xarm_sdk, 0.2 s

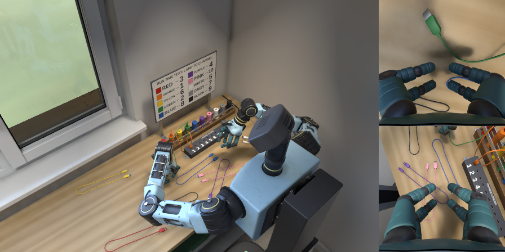R 410 -144 165, 16 47 -87, 94 -33 0, 21, tips 18 -19 131, 19 19 131, -19 18 131, -19 -19 131. L 508 132 17, 0 1 -100, 22 -98 0, 20, tips 19 18 109, 19 -18 109, -19 -18 110, -19 18 109. Base. Camera -286 624 1294, 56 -44 -70, -64 -77 -2
right.set_servo_cartesian([410.0, -143.7, 165.1, -179.8, -30.1, 70.5])
right.set_gripper_position(161)
right.move_thumb(18.3, -18.8, 130.8)
right.move_index(18.6, 18.5, 131.3)
right.move_middle(-18.6, 18.4, 131.0)
right.move_ring(-18.6, -18.5, 131.4)
left.set_servo_cartesian([508.1, 132.5, 17.3, -179.7, -0.1, 12.6])
left.set_gripper_position(152)
left.move_thumb(18.6, 18.2, 108.8)
left.move_index(18.6, -18.0, 109.2)
left.move_middle(-18.6, -17.8, 109.5)
left.move_ring(-18.6, 18.0, 109.2)
base.move(0.0, 0.0, 0.0)

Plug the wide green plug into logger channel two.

right.set_gripper_position(162)
right.move_thumb(18.4, -18.9, 131.7)
right.move_index(18.6, 18.1, 131.2)
right.move_middle(-18.6, 19.0, 131.0)
left.set_servo_cartesian([518.5, 135.5, 33.8, -179.7, -0.1, 13.6])
left.set_gripper_position(153)
left.move_thumb(18.6, 18.0, 108.7)
left.move_index(18.6, -18.6, 108.7)
left.move_middle(-18.6, -17.8, 109.4)
left.move_ring(-18.6, 17.9, 109.4)
base.move(0.1, 0.1, 0.0)
